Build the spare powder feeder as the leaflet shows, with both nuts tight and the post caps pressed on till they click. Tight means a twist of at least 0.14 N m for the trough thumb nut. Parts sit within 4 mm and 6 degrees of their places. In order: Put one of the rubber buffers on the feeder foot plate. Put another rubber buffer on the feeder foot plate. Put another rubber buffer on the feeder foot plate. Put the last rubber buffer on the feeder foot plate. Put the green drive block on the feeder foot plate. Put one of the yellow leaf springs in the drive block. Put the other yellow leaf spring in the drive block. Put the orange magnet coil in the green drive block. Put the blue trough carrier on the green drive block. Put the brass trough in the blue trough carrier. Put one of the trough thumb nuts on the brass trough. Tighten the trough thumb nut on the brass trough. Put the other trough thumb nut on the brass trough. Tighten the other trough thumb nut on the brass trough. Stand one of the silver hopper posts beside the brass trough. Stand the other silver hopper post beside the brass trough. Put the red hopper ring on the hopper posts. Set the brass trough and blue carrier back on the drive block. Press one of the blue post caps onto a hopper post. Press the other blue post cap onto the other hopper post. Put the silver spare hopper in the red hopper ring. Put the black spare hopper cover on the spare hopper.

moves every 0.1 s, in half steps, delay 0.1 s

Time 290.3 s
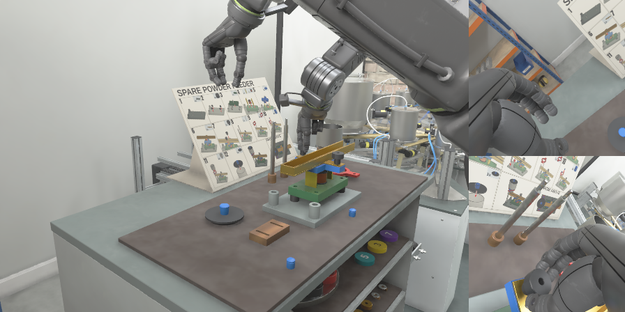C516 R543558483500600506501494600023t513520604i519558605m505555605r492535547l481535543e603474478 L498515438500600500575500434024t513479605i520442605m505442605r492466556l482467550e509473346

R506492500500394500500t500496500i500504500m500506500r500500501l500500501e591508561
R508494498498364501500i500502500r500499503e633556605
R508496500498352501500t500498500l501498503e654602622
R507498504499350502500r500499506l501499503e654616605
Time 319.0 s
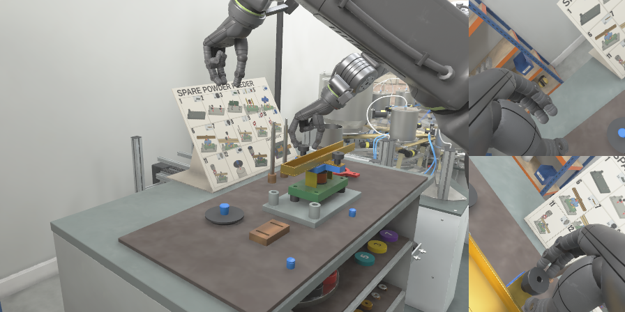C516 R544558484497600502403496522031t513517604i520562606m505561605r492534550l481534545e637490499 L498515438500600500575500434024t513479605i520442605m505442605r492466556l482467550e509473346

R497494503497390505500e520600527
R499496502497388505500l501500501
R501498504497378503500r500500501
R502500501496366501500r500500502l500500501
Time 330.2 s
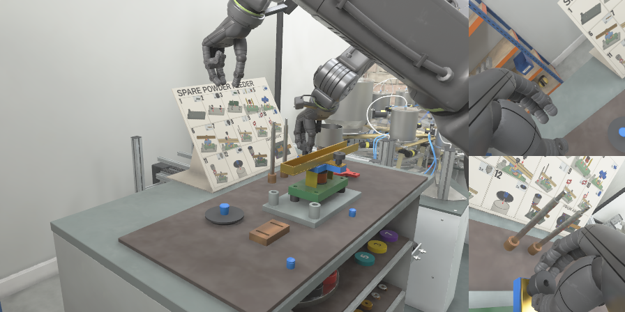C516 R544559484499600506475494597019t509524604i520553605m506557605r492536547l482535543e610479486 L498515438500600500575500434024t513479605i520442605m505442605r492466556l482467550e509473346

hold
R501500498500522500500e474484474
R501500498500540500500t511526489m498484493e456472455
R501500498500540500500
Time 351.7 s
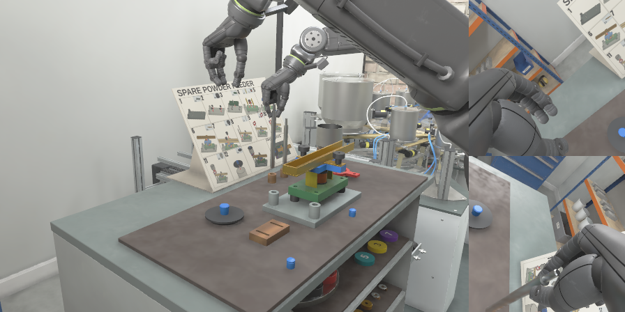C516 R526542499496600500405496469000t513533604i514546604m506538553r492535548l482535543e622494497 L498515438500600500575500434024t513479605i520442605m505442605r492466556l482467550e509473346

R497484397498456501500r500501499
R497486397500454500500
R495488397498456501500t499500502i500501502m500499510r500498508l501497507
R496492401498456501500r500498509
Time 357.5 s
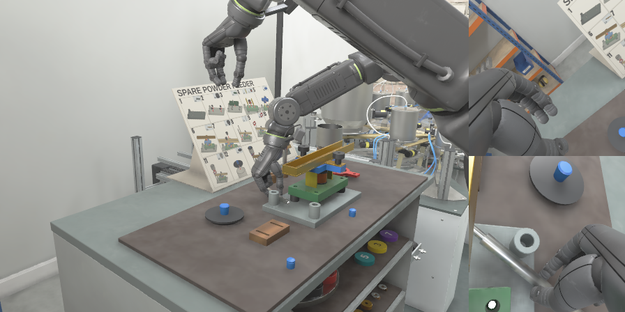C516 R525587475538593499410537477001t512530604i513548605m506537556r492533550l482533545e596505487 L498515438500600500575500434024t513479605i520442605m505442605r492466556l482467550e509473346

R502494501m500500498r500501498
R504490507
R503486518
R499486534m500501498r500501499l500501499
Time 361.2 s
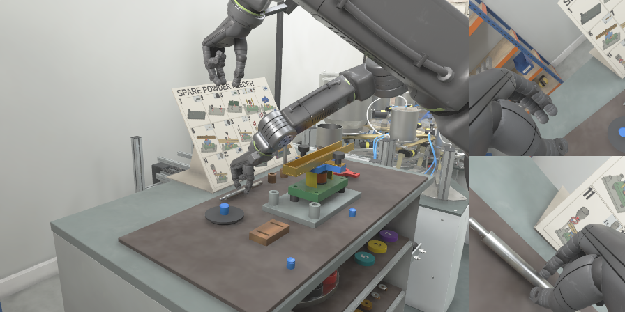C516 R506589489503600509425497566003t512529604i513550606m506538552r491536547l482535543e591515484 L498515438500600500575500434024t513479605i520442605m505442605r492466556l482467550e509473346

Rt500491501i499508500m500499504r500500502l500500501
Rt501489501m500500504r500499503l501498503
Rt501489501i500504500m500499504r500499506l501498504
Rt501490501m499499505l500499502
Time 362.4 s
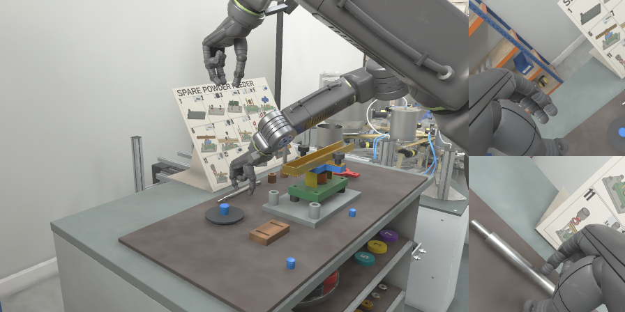C516 R505589487502600508424497565020t513515605i513558605m505537561r491534555l482533549e590517483 L498515438500600500575500434024t513479605i520442605m505442605r492466556l482467550e509473346

R465496450492492507500t500505500l500500501
R467496451492492507500t500505499l500500501
R474498462493494506500t499504499
R487498477
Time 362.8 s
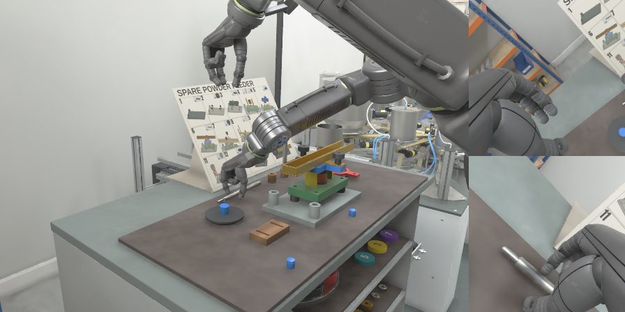C516 R499589479499600503421497562015t513520605i513558605m505537562r491534556l482533550e587519480 L498515438500600500575500434024t513479605i520442605m505442605r492466556l482467550e509473346

hold
Ri500499500
hold
hold
R497500503500502500500
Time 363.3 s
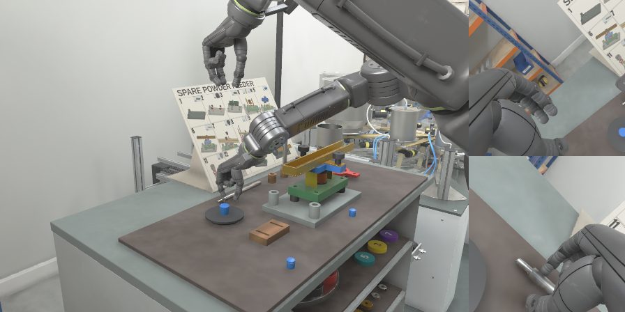C516 R497589477497600502421497561014t512521604i513558605m505537562r491534556l482533550e587519480 L498515438500600500575500434024t513479605i520442605m505442605r492466556l482467550e509473346

R493500504500504500500e488500487
R491502505500506500500
R493504504
hold
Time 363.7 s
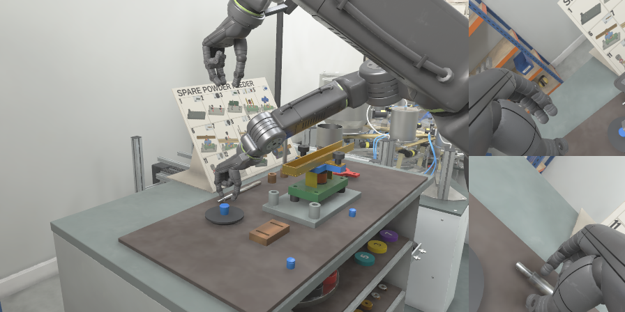C516 R496589478498600502422497563014t512521604i513558605m505537562r491534556l482533550e585519478 L498515438500600500575500434024t513479605i520442605m505442605r492466556l482467550e509473346

R501502502
hold
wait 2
Rt500504500i500496500
hold
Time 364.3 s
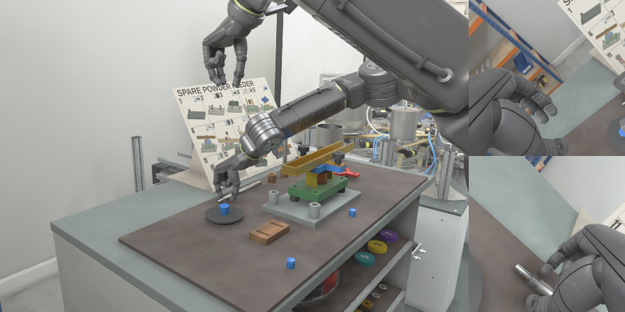C516 R496589478498600502422497563014t512520604i513557605m505537562r491534556l482533550e585519478 L498515438500600500575500434024t513479605i520442605m505442605r492466556l482467550e509473346

Rt500505500i500495500
Rt500505500i500495500
Rt500505500i500495500
Rt500506500i500495500
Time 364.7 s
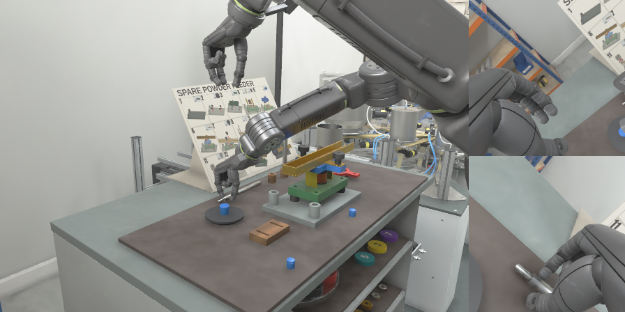C516 R496589478498600502422497563009t512522605i513551605m505537562r491534556l482533550e585519478 L498515438500600500575500434024t513479605i520442605m505442605r492466556l482467550e509473346

Rt500507499
Rt500508499i500501500
Rt500508499
hold
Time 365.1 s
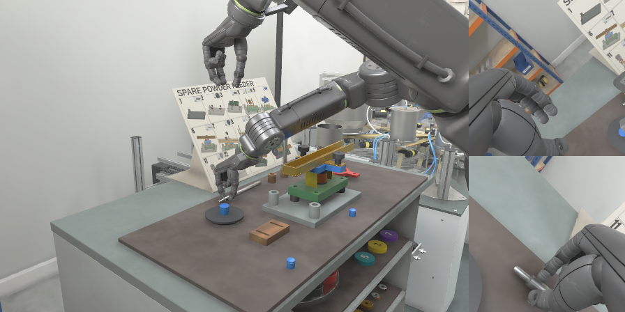C516 R496589478498600502422497563005t512526605i513550606m505537562r491534556l482533550e585519478 L498515438500600500575500434024t513479605i520442605m505442605r492466556l482467550e509473346

Rt501504499i501496499
Rt501507497i501491497m500500498r500500498l500500499
Rt501510497i501489497m500500497l501500498
Rt501511497i501492498r500500497
Rt501510497m500500497l501500498
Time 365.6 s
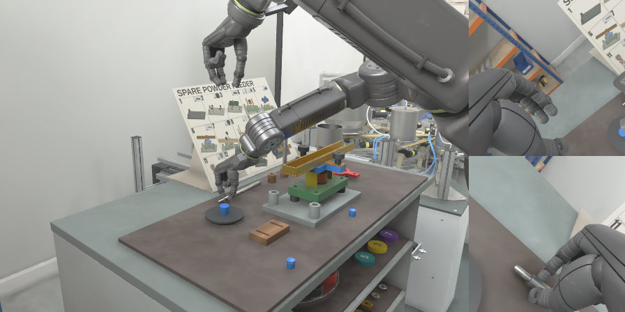C516 R496589478498600502422497563002t512528605i513548605m505537560r491534554l482533549e585519478 L498515438500600500575500434024t513479605i520442605m505442605r492466556l482467550e509473346

Rr500500498l501500498
Ri501492497m500500497r500500498l500500498
hold
Rm500500498r500500498l500500498
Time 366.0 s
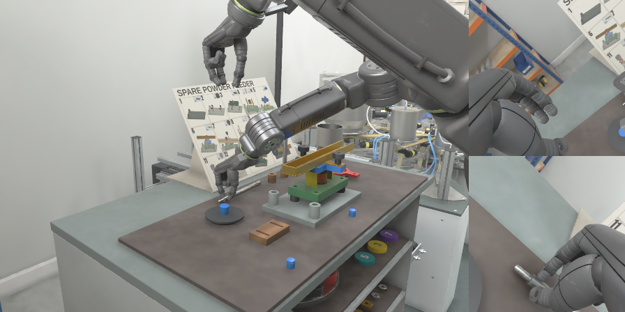C516 R496589478498600502422497563002t512529604i513548605m505537557r491533552l482533546e585519478 L498515438500600500575500434024t513479605i520442605m505442605r492466556l482467550e509473346

Rm500500498r500500498
hold
Rm500500498r500501498l500501499
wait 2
R502488501
R504478501m500501499r500501499l500501499
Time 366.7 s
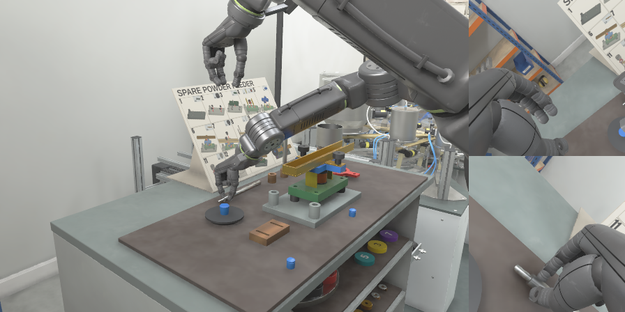C516 R496589478498600502422497563002t513529604i513548605m505537554r492534549l482534544e585519478 L498515438500600500575500434024t513479605i520442605m505442605r492466556l482467550e509473346

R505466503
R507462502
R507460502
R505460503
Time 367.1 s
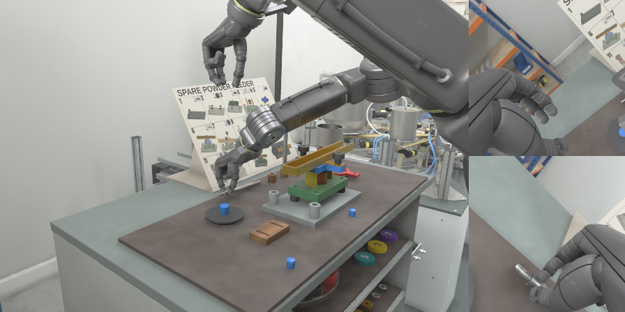C516 R496584479498600502422497563002t513529604i513548605m505538553r492535548l482535543e586516479 L498515438500600500575500434024t513479605i520442605m505442605r492466556l482467550e509473346

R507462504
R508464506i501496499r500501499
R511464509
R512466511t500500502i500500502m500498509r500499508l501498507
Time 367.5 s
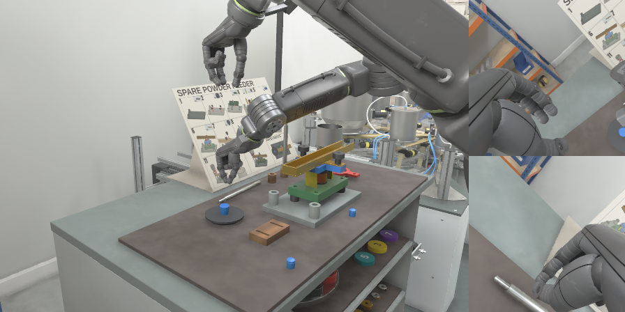C516 R497578480498600502422497563000t513534603i514543604m505538553r492536547l482535543e588513481 L498515438500600500575500434024t513479605i520442605m505442605r492466556l482467550e509473346

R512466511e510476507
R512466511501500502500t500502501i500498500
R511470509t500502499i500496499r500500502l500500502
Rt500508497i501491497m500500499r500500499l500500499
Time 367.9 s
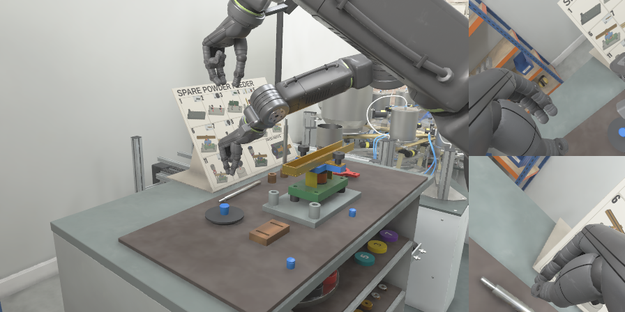C516 R498573481497600503422496563000t513533605i514544606m505536562r492534555l482533550e589510482 L498515438500600500575500434024t513479605i520442605m505442605r492466556l482467550e509473346

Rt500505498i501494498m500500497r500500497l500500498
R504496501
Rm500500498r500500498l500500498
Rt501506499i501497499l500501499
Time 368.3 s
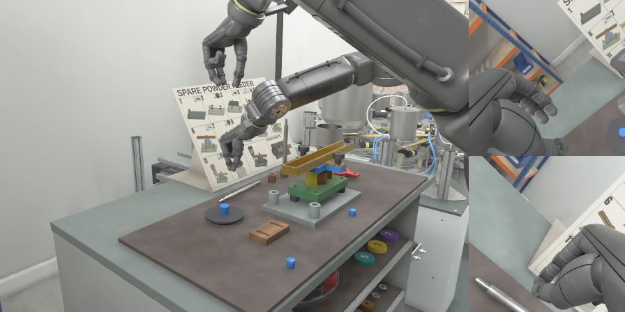C516 R499572482497600503422496563000t512533605i514541605m505536559r492534553l482533548e590509483 L498515438500600500575500434024t513479605i520442605m505442605r492466556l482467550e509473346

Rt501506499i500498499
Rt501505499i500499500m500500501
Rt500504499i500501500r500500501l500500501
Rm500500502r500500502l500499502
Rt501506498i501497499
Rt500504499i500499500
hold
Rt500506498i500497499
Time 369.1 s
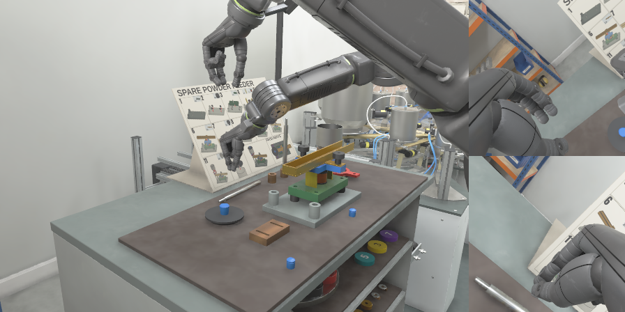C516 R499572482497600503422496563000t512534605i515543605m505536561r492534554l482533549e590509483 L498515438500600500575500434024t513479605i520442605m505442605r492466556l482467550e509473346

Rt501506498m500500499r500500499l501501499
Rt501506498m500500498r500500498l501501498
R501502498499500502500
R499514496493500506500t501500499i500500499m500501500r499500500l500499500
R497530490488498510500t500491500i499509500m500500502r500500502l500500501
R495544489483498513500t500486500i498514500m500500503l500499502
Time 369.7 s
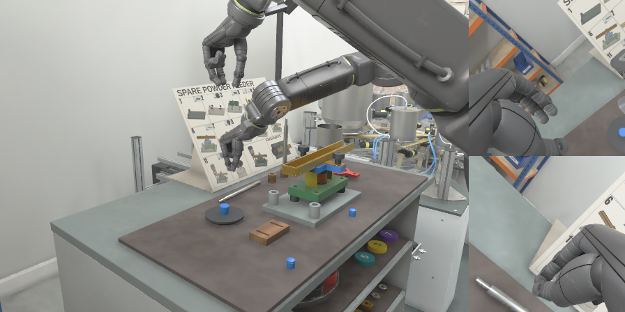C516 R498572482496600502423496563000t512534604i514544606m505537559r492534552l482533547e590509483 L498515438500600500575500434024t513479605i520442605m505442605r492466556l482467550e509473346

R494550487480498516500t500488500i499513500m500500503r500500502
R494554487480498516500
R495550489481498514500i499503500r500500501l500500501
R497544490i499501500
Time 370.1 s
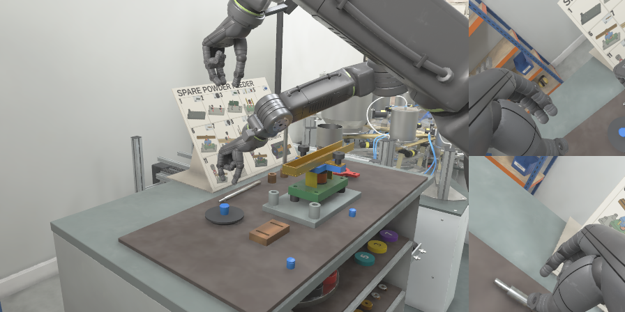C516 R496581479487599490422496562013t512521604i513557605m505537563r492534555l482532549e592518485 L498515438500600500575500434024t513479605i520442605m505442605r492466556l482467550e509473346

R500536494493498506500
R501532498t500501500
R504526499e492514494
R502516499
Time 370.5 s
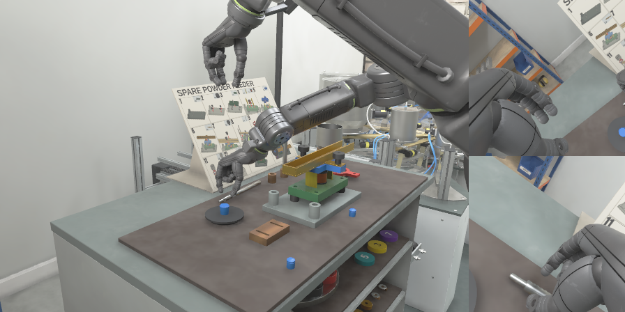C516 R496588478484598486422496562014t512521604i512558605m505537563r492534555l482532550e592522484 L498515438500600500575500434024t513479605i520442605m505442605r492466556l482467550e509473346

hold
hold
hold
Rt500502500i500498500
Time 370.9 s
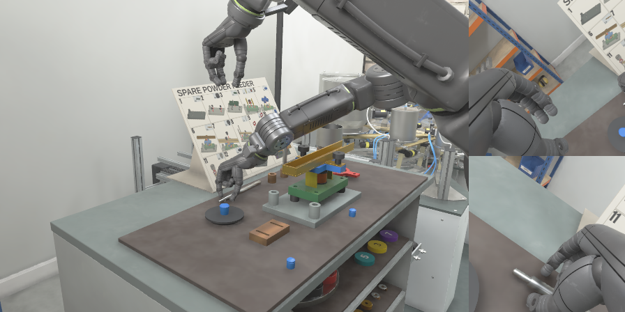C516 R496589478484598486421496562012t512522604i512558605m505537563r492534555l482532550e592522484 L498515438500600500575500434024t513479605i520442605m505442605r492466556l482467550e509473346

R504500499t500504500i500496500
hold
Rt500503500i500496500
Rt500503500i500496500
Rt500503500i500496500
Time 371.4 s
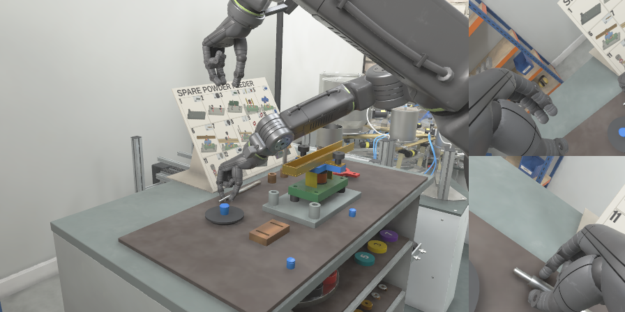C516 R496589478484598486421496562006t512526604i513553606m505537563r492534555l482532550e592522484 L498515438500600500575500434024t513479605i520442605m505442605r492466556l482467550e509473346

Rt500503500i500496500
Rt500504500i500496500
Rt500499500i501495500
Rt500502499i500497499
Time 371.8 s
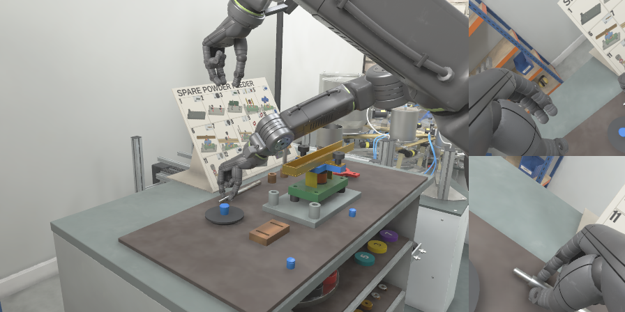C516 R496589478484598486421496562003t513528605i513550606m505537563r492534555l482532550e592522484 L498515438500600500575500434024t513479605i520442605m505442605r492466556l482467550e509473346

Rt501507498i501493497m500500498r500500498l500501498
Rt501511497i501492497m500500497l501500498
Rr500500497l501500498
Ri501492497m500500497l501500498
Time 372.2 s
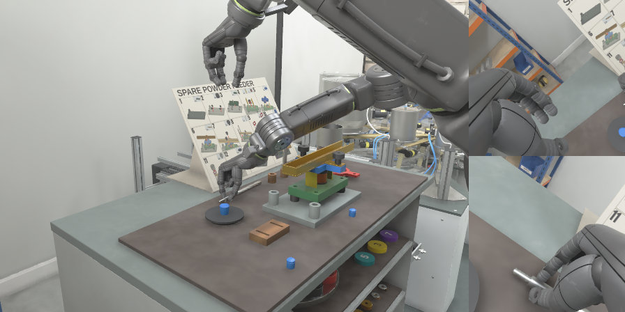C516 R496589478484598486421496562002t513529604i513548605m505537560r492534554l482533548e592522484 L498515438500600500575500434024t513479605i520442605m505442605r492466556l482467550e509473346

Rr500500498
Rm500500497r500500498l500500498
hold
Rt501509497m500500497r500500498l500500498
R502498501500502500500
R501498502500504500500m500500498r500500498l500501498
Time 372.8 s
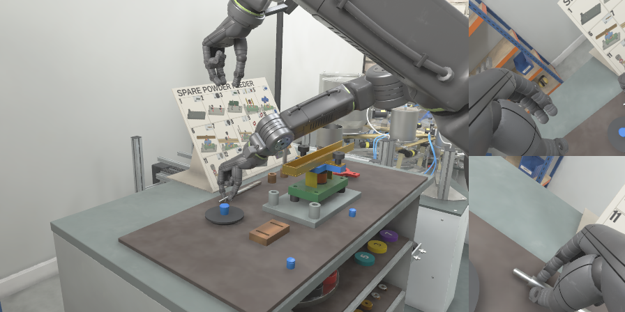C516 R496589478484598486422496562001t513529604i513548605m505537556r492534550l482533545e592522484 L498515438500600500575500434024t513479605i520442605m505442605r492466556l482467550e509473346

R497498505500510500500m500500498r500501498
R494498508500514500500
R491498513500520500500
R490498515500524500500
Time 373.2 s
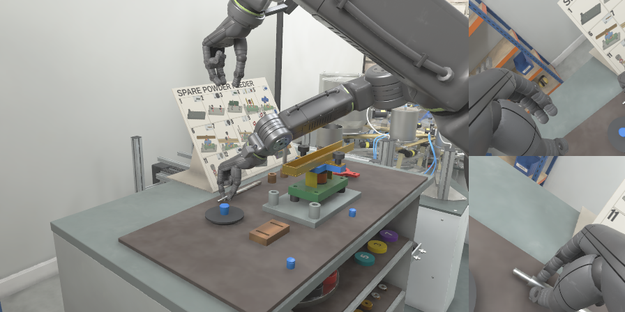C516 R495589479484598487425496566001t513529604i513548605m506537554r492535548l482534544e590522483 L498515438500600500575500434024t513479605i520442605m505442605r492466556l482467550e509473346

R489498518500528500500m500501499r499501499l500501499
R489498518500528500500
R488498516500528500500
R489498514500524500500
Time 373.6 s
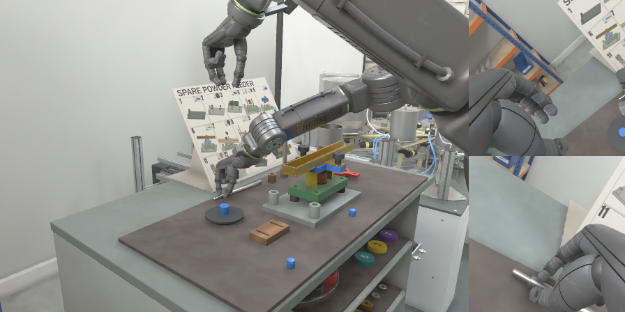C516 R493589482482598489436497577002t512529604i513548605m506538553r491535547l482535543e587524480 L498515438500600500575500434024t513479605i520442605m505442605r492466556l482467550e509473346

R493498512501522502500
R495498510501516502500
R498498507502512501500
R499498502
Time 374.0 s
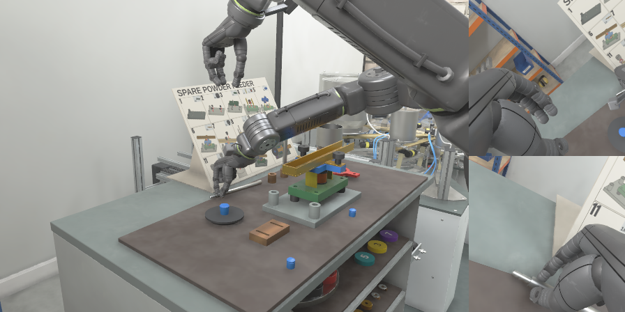C516 R491589484481598491445497584002t512529604i513548605m506538553r491535547l482535543e585525477 L498515438500600500575500434024t513479605i520442605m505442605r492466556l482467550e509473346

hold
R502498501500502500500
hold
hold
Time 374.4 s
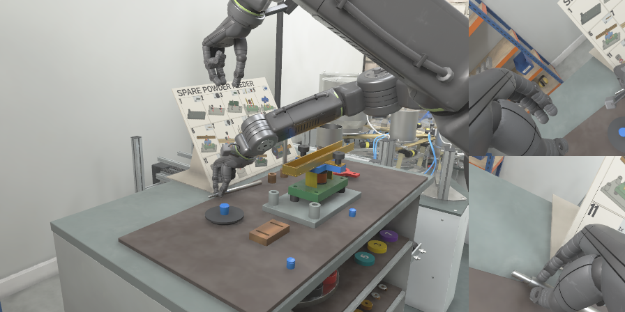C516 R490589485480598492447496585002t512529604i513548605m506538553r491535547l482535543e584525476 L498515438500600500575500434024t513479605i520442605m505442605r492466556l482467550e509473346

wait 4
R504498501
hold
hold
Rt503509497r500501500
hold
R504498499i501493498
Rt501504499i501496499
Rt499500500i500500499r500499500
Rt500499500i500501500
Rt500498500i500501500
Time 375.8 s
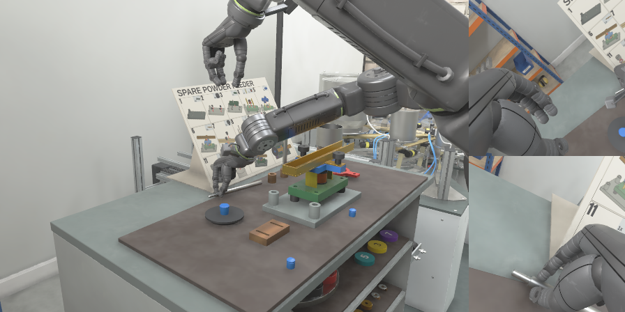C516 R491589485480598492447496585003t512528604i513550605m506538553r491536547l482535543e585525477 L498515438500600500575500434024t513479605i520442605m505442605r492466556l482467550e509473346

Rt500498500i499502500
Rt500498500
Rt500499500
Ri500502500m500500502r500500501l500499502
R502500501495498497500m500499506r500499505l500498504
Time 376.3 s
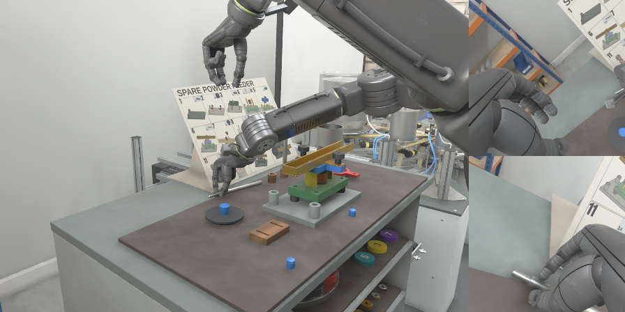C516 R491589485480598492447496585007t512526604i513552605m506538553r491535547l482535543e585525477 L498515438500600500575500434024t513479605i520442605m505442605r492466556l482467550e509473346

R502500501487498491500m500499504l500499503
R501500504478498483500t501499500m500499505r500499503
R502502506473498479500m500501503r500500502l500500501
R502502506471496479500
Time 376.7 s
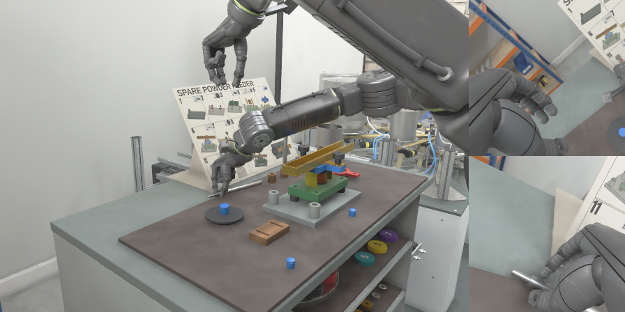C516 R491590485488598482447508584007t513525604i513553605m506537559r492534552l482533546e583526474 L498515438500600500575500434024t513479605i520442605m505442605r492466556l482467550e509473346

R501502504472496481500m500500502r500500502l500500501
R502502501477496486500l501500501
Rr500500502l501500501
R504498501494500495500m499500501l500500501
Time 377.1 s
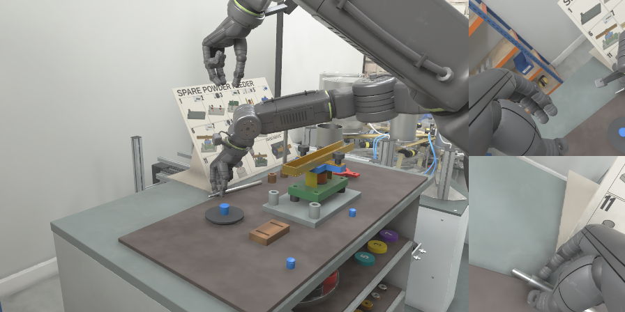C516 R491590486497595469446525581008t513525604i513553605m506537561r492534554l482533548e579528468 L498515438500600500575500434024t513479605i520442605m505442605r492466556l482467550e509473346

R506498498l500500501
Rm500500501l500500501
Rl500500501
Rl500500501
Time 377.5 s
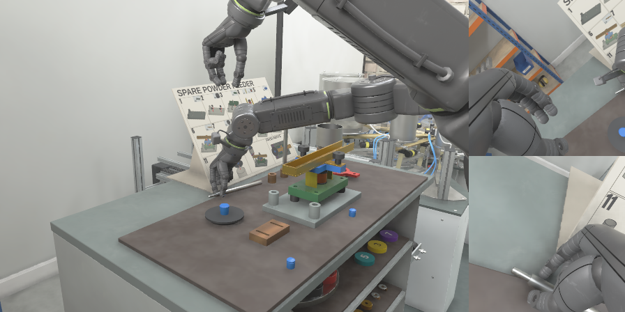C516 R491590485498595468447526581008t513525604i513553605m505537562r492534555l482533549e578528468 L498515438500600500575500434024t513479605i520442605m505442605r492466556l482467550e509473346

hold
Rt500502500i500497500l501500501
Rt500504500i500495500
hold
Rt500504500i501495500
Rt500501500i500498500
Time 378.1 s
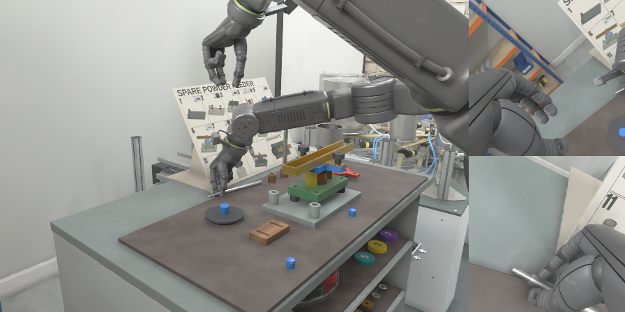C516 R491590485498595468447526581003t513528604i513550606m506537562r492534555l482533550e578528468 L498515438500600500575500434024t513479605i520442605m505442605r492466556l482467550e509473346

Rt500505499i501494498m500500499r500500499l500500499
R504498499t501508497i502491496m500500497r500500497l500500498
hold
Rt500510497i501491497m500500497l501500498
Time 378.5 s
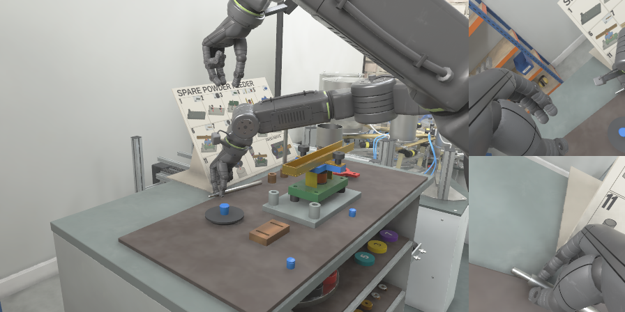C516 R491590486498595468447526581002t513528604i514548605m506537560r492534553l482533548e578528467 L498515438500600500575500434024t513479605i520442605m505442605r492466556l482467550e509473346

Rm500500497r500500498l501500498
Rt501509498r500500498
Rm500500497r500500498l500500498
hold
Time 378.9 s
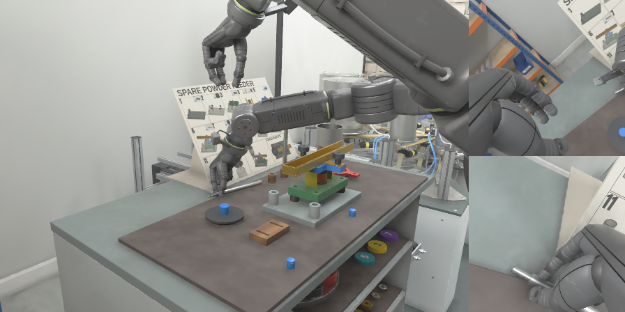C516 R491590485498595468447526581001t513529604i513548605m506537556r492534551l483533546e578528467 L498515438500600500575500434024t513479605i520442605m505442605r492466556l482467550e509473346

Rm500500498r500500498l500500498
Rm500500498r500500498
hold
hold
Rm500501498r500501499l500501499
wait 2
R506496498
Rr499501499l500501499
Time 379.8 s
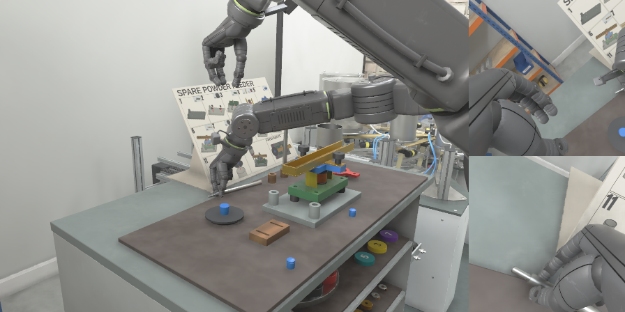C516 R491590485498595468447526581002t513529604i513548605m506538552r492535548l482534543e578528467 L498515438500600500575500434024t513479605i520442605m505442605r492466556l482467550e509473346

hold
hold
R506494498
R506492498501500502500
